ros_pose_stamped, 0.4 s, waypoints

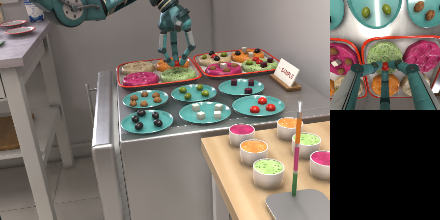R 487 334 908, 0 0 -100, -95 30 0, 16, tips 0 -15 152, 15 9 152, -14 8 152. Base. Camera 601 -752 1235, -14 90 -41, 99 11 -8
pose: {position: {x: 0.4872, y: 0.3335, z: 0.9084}, orientation: {x: 0.592, y: -0.806, z: 0.001, w: 0.002}}
gripper: {position: 0.0160}
thumb: {thumb_x: 0.0000, thumb_y: -0.0155, thumb_z: 0.1520}
index: {index_x: 0.0148, index_y: 0.0086, index_z: 0.1522}
middle: {middle_x: -0.0141, middle_y: 0.0081, middle_z: 0.1522}
base: {forward: 0.0000, left: 0.0000, turn_left: 0.000}

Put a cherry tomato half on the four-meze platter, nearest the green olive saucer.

pose: {position: {x: 0.4873, y: 0.3328, z: 0.9001}, orientation: {x: 0.592, y: -0.806, z: 0.000, w: 0.002}}
gripper: {position: 0.0015}
thumb: {thumb_x: 0.0000, thumb_y: -0.0128, thumb_z: 0.1508}
index: {index_x: 0.0114, index_y: 0.0069, index_z: 0.1507}
middle: {middle_x: -0.0107, middle_y: 0.0065, middle_z: 0.1507}
